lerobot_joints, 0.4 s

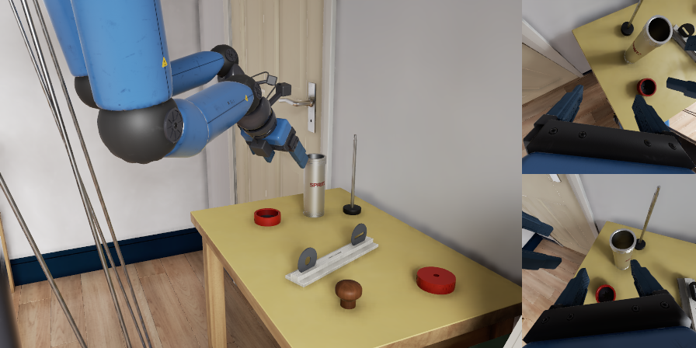R joints -41 1 94 -13 -51 -161, 495 96 148, 64 32 -70, 44 -90 0, 75. L joints 15 6 96 23 -90 124, 519 245 144, 28 -33 -90, -69 -72 5, 89. Torso joints 830. Camera -35 -749 421, 46 84 -30, 87 -49 -2
{"right_j1.pos": -41.2, "right_j2.pos": 1.0, "right_j3.pos": 94.1, "right_j4.pos": -13.4, "right_j5.pos": -51.0, "right_j6.pos": -160.9, "right_grip.pos": 80, "left_j1.pos": 15.1, "left_j2.pos": 5.7, "left_j3.pos": 96.0, "left_j4.pos": 23.1, "left_j5.pos": -90.3, "left_j6.pos": 123.9, "left_grip.pos": 95, "t1.pos": 830.2}

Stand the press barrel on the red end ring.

{"right_j1.pos": -37.1, "right_j2.pos": 6.4, "right_j3.pos": 90.6, "right_j4.pos": -12.9, "right_j5.pos": -53.7, "right_j6.pos": -161.7, "right_grip.pos": 80, "left_j1.pos": 26.3, "left_j2.pos": -6.6, "left_j3.pos": 90.4, "left_j4.pos": 47.7, "left_j5.pos": -77.7, "left_j6.pos": 96.4, "left_grip.pos": 89, "t1.pos": 830.1}
